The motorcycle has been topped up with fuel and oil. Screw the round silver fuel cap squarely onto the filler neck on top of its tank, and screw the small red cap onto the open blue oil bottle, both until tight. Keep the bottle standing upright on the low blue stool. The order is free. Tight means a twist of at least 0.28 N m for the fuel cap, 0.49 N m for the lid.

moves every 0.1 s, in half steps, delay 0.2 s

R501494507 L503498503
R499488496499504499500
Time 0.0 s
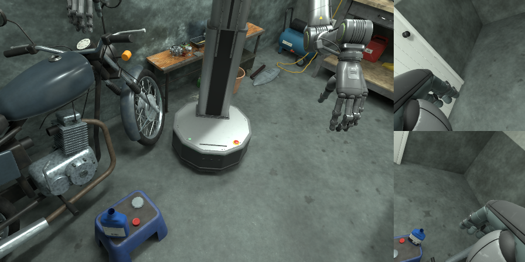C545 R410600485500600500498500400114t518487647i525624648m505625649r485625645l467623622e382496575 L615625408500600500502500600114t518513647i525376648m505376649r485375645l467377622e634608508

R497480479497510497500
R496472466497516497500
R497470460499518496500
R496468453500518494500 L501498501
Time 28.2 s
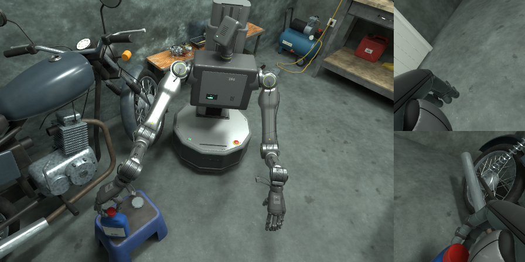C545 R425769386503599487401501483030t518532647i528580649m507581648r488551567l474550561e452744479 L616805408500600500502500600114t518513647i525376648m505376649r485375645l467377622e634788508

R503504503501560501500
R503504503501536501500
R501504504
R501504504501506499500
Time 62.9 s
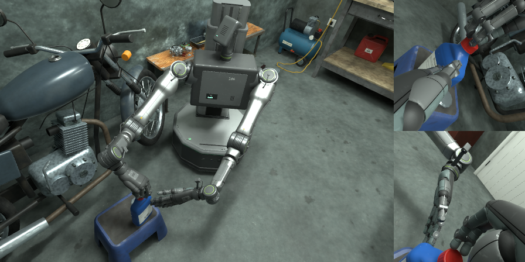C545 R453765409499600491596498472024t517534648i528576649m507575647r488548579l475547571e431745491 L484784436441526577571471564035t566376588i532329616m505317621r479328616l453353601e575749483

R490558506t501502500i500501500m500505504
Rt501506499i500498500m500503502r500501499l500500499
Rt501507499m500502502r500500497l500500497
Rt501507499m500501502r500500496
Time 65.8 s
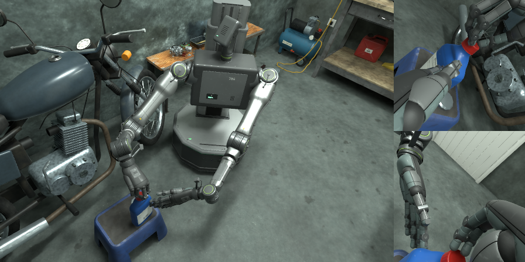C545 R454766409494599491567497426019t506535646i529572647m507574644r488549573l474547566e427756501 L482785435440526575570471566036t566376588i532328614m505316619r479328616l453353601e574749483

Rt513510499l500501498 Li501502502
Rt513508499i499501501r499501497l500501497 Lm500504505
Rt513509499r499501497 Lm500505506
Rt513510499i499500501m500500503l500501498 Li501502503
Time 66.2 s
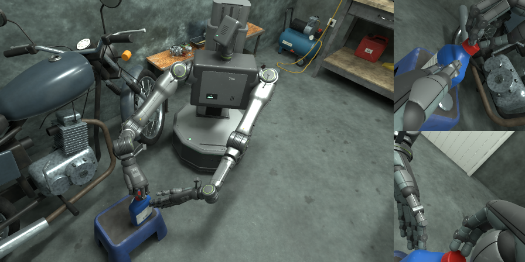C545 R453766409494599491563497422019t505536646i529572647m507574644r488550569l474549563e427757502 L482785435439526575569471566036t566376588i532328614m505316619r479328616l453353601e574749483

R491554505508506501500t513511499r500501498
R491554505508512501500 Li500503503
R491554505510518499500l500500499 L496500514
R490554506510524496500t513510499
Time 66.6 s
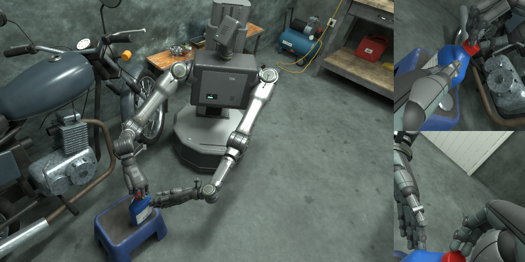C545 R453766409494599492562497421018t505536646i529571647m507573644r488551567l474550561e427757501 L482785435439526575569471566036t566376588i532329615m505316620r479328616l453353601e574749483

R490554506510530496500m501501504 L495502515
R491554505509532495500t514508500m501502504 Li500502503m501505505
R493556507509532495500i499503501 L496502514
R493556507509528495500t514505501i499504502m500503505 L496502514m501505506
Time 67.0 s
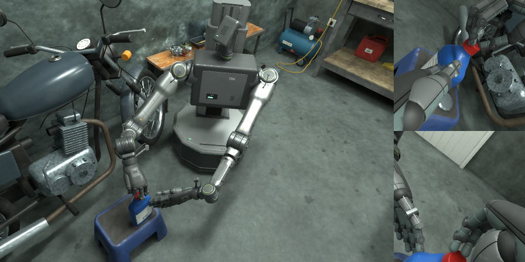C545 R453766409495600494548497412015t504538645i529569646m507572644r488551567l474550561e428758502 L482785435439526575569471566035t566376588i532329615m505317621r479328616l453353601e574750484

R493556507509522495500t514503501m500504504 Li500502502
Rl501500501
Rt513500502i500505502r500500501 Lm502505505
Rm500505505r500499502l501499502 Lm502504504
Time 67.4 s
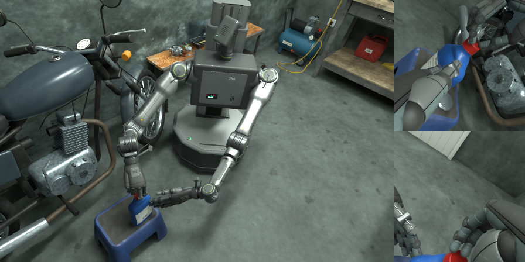C545 R453766409496600496539498408012t505540645i528570647m507571644r488551567l474550561e429759502 L482785435439527575569471566035t566376588i532330616m505317621r479328616l453353601e574751484

Rr500499502l501499502 Lm502505505
Rt513499503m500506505r500499502l501499502 Lm502506506
R491558505506506498500t510499502
R491558505507512496500t510497502i500507502m500507505r500500502l500500502 Li500501501
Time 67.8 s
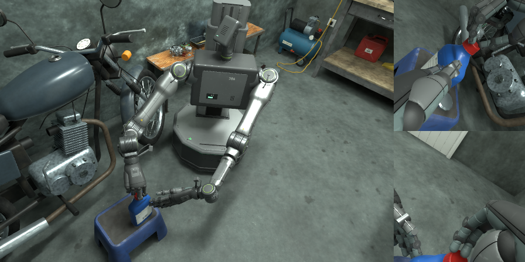C545 R453766409496600496539498408012t505540645i528570647m507571644r488550569l474549563e429759502 L482785435439526575569471566035t566376588i532330616m505317620r479328616l453353601e574751484

R491558505507520493500t509493503i500509502m500508505r500500504l500500504
R491558505506530492500t512491503i500511502m500509505r500499504l500499504 L496500514i499501501m502506507
R493558507508536491500t514490504i500512503m500510506
R495558507506538489500t516489504i500506501m500512506r500500502l500500502
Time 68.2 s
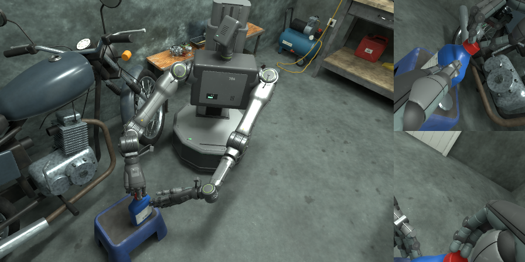C545 R453766409497600497527498404017t505540644i528579649m507570643r488549574l474548567e430760502 L482785435439526575569471566035t566376588i532330616m505317621r479328616l453353601e574751484

R497558508506536489500t517487505i500501500m501515508r500500502l500500502 Lm501506507
R499558508506532489500t516485506i500499500m501517509r500500502 L495500512
R499558508506524489500t518483506m501519510r500500502 Li500499500
R499558508506514492500t520481506l501499501
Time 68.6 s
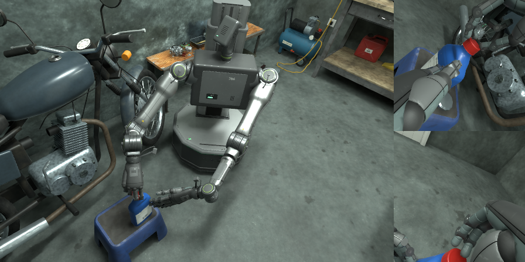C545 R452766409500600498509498400018t507541644i528581649m507572644r488549576l474547569e431762502 L482785435439527575569471566035t566376588i531330616m505317621r479328616l453353601e574751485

Rt522479506m500521510r500499502
R501562510t524478505m500522510 Li501499498m502505506
Rt524477504m500523509l500500501 Li501500499
Rt503496501m501524511 Li501499498m502506506
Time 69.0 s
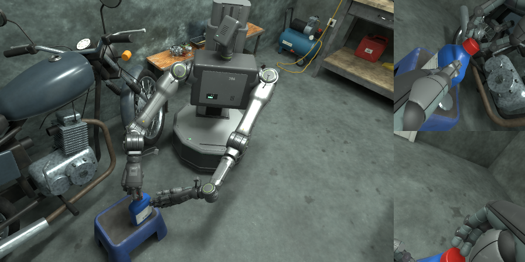C545 R453766409501600497504497400032t524527649i528581649m507574644r488548578l475547570e432762502 L482785435439527574569471567035t566376588i531330617m505317622r479328616l453353601e574752485

Rt489508499m501525512 Lm502507507
R498556510t487511499 L496500514m503506506
R499552508t491508498i500498499 L499500511i502498496m503505505
R498546507 L505500509i502497496m503505504
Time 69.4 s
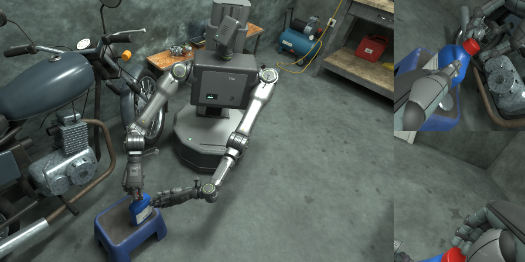C545 R453766409501600495504495400033t522527649i528581649m507575644r488548579l474547571e432763503 L482785435438527574568471567034t566376588i531331618m505318622r479328616l453353601e574752485

R500538506512500495500m502525511 L507500507i502497495
R498528504512498495500 L508498506i501497494m502504504
R498520504509496495500 L507498505i501497494
R499512501509496495500 L507498505i501495492
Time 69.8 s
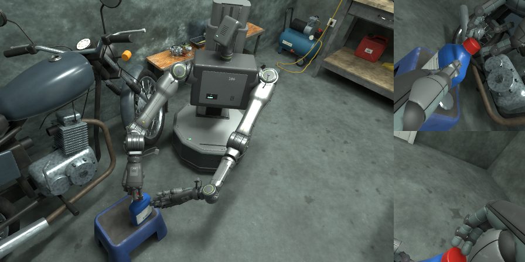C545 R453766409502600497505497400030t518531648i529581649m507576645r488548579l474547571e432762502 L483785435440526576570471565034t566376588i532331618m506319622r479328616l453353601e575750484

R499504499507494496500m501523509 L508498503i500496495m501502503
R499498496507488496500i500500501 L507498502i499498498m500502502
R497494497504474496500i500501501m500504501 L507498502i499498497m499498498
R494480500502460496500m499485496 L505494503m498496496
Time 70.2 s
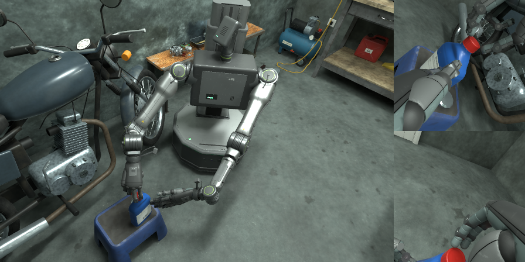C545 R453766409503600500509499400040t518531648i528580649m508599655r488548579l474547571e431760501 L484786435441525577571470564033t566376588i532329615m507322626r479328616l453353601e575749483

R494486500502438493500m499483495 Li500500499m499496496
R493492498503420495500 L504498504i500502502
R496496498502408496500m500495498 Lm500499499
R499494499500408497500
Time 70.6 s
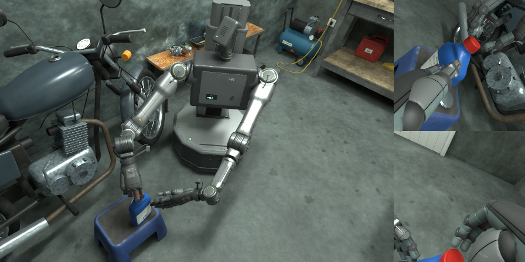C545 R452764408505600504550501413032t518531648i528580649m507582650r488548579l474547571e427753499 L484785435441525577571470564035t566376588i532329614m506318622r479328616l453353601e575748482

R501496499499418499500 L503498503
R501496499499432499500
R503498500499458499500
hold
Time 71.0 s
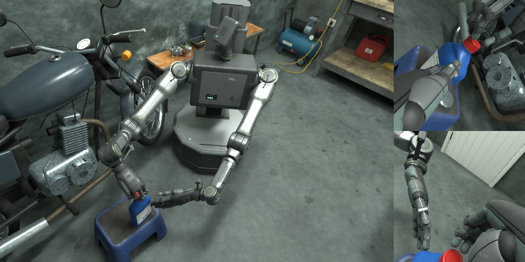C545 R452764408504600506583500444031t518531648i528580649m508580649r488548579l474547571e429744491 L484785434441525577571470564035t566376588i532329615m506317622r479328616l453353601e575748482

hold
hold
hold
R501498501
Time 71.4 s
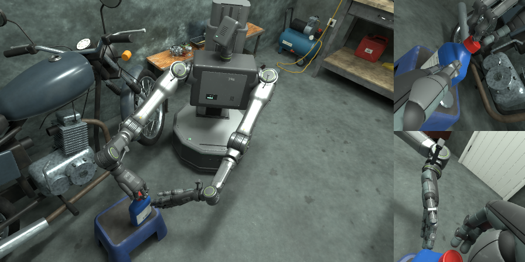C545 R452764408504600506587500451031t518531648i528580649m508580649r488548579l474547571e430742490 L484785434441525577571470564035t566376588i532329615m506317622r479328616l453353601e575748482

Rt500496500i500504500m500504500 L517496504
Rt500493500i500507500m500507500 L540492502
L562490501
R500506500504500499500 L579494499499500499500
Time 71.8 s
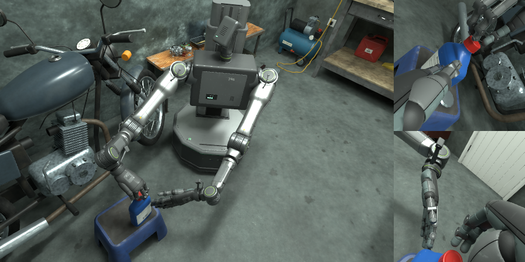C545 R452764408504600506587500451042t518526648i528586650m508586649r488548579l474547571e430742490 L488785434441526577571470564035t566376588i532329615m506318622r479328616l453353601e577752484

R497514500507500496500 L591502491495498494500
R500520500507500496500 L604522475485494486500
R500520500 L610538461477490477500
R501518501 L616550453472486471500
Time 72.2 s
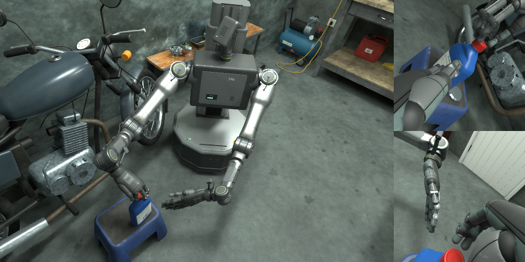C545 R451766408506599510587500451045t518524648i528587650m508587649r488548579l474547571e431742489 L505787431441534573567470568035t566376588i532329615m506318622r479328616l453353601e587763487

R501516501t500502500i500497500m500498500 L618552452471486470500
R501512501t500506500i500494500m500494500 L619550453471486467500
Rt500509500i500491500m500491500 L622546456471484467500
R501502501t500511500m500490500 L626540458472484466500
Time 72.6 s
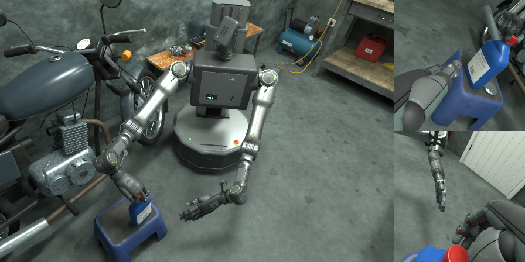C545 R451769408506599510587500451040t518527648i528584650m508585649r488548579l474547571e432743489 L524796423442554561556471578035t566376588i532329615m506318622r479328616l453353601e598770490

Rt500499500i500498500m500499500 L628538461472484466500
Rt501511497i499494498m500495497r500500498l501500498 L630532465474484464500
Rt502524493i498488496m499489495r500500496l501500497 L631528470475484466500
Rt503532489i498484495m499485494 L633520473475484466500
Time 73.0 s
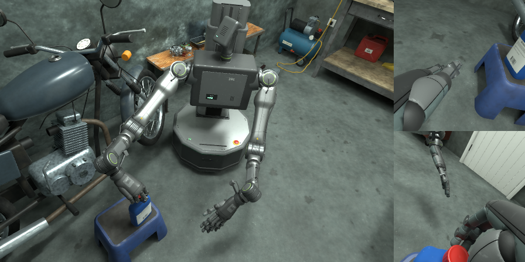C545 R452770408506599510587500451033t518529648i528580650m508581649r488548578l474547571e432744489 L547804415451575544540475588035t566376588i532329615m506318622r479328616l453353601e608776493

Rr500500496l501501497 L636516476477484465500
R501494501t503531489i498484495m500484494r500500497l501501497 L634510480477484465500
R500492503r500500497l501501497 L628508485478484466500
R501488501t503530490r500501497l500500497 L608504490482486471500
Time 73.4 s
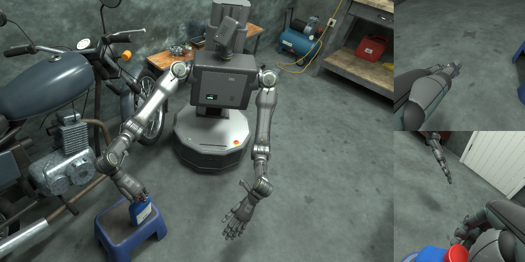C545 R452770408506599510587500451030t518532648i529579649m507581649r488548573l475548566e432744489 L573809409465590526526482595035t566376588i532329615m506318622r479328616l453353601e618782498

R501486501 L580502493487490477500
Rr500501497l500500497 L544500496
L517498498
Rr499501497l500501498 L504496499499500499500
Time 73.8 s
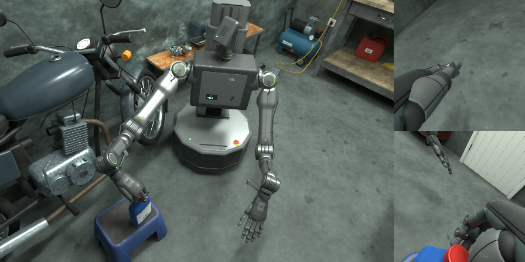C545 R451769408506599510587500451031t518531648i529579649m508581649r489549570l475548563e431743489 L589810407477596516516488598035t566376588i532329615m506318622r479328616l453353601e624784501

hold
hold
Rt503531489r500502499l500501499
hold
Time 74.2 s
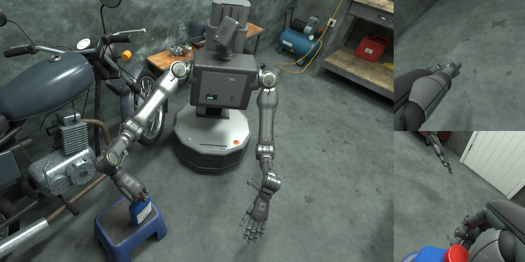C545 R451769408506599510587500451031t518531648i529579649m508581649r488549567l474549561e432743489 L590810407478596515516488598035t566376588i532329615m506318622r479328616l453353601e625784501

hold
L500496503
hold
hold
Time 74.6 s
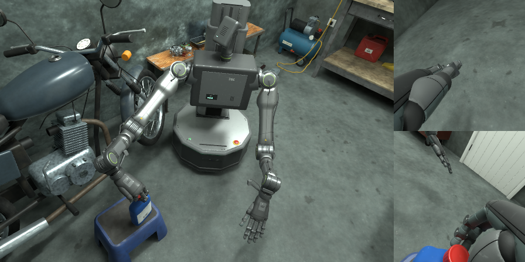C545 R452769408506599510587500451030t517531648i529579649m508581649r488551567l474550560e432743489 L590809407478596515516488598035t566376588i532329615m506318622r479328616l453353601e625784501

hold
hold
R496488498500504500500
R492486494500510500500
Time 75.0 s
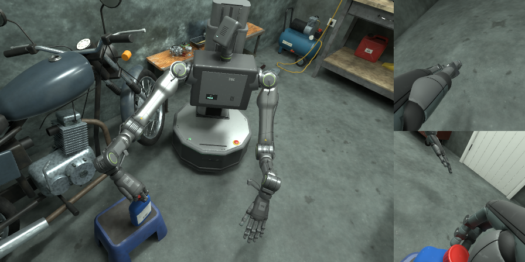C545 R451769408506599510587500451030t517532648i529579649m508581649r488551567l474550560e432743489 L590809407478596515516488598035t566376588i532329615m506318622r479328616l453353601e625784501

R482486486500518500500t505531489i497484495
R474490480500528500500
R465486472500538500500
R458486468500546500500
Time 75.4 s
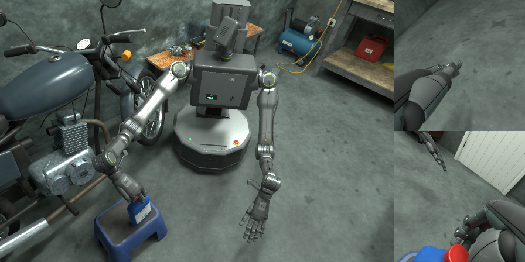C545 R449768405507599510582500442031t518531648i529579649m508581649r488551567l474550560e430742490 L590809407478596516516488598035t566376588i532329615m506318622r479328616l453353601e625784501

R453488462499552501500
R449492457499556501500
R445492456499560501500
R445490456499560501500
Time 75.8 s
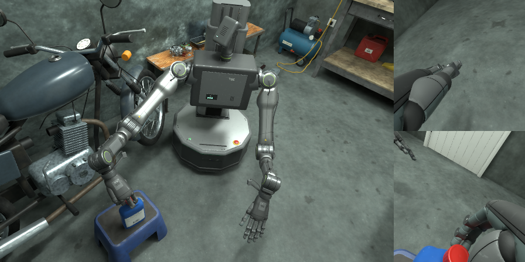C545 R440768398510599508560500420031t518531648i529579649m508581649r488551567l474550560e428741491 L590809407478596515516488598035t566376588i532329615m506318622r479328616l453353601e625784501

R449490460499556501500
R453492462499552501500
R460492466497546503500
R468490473497538503500
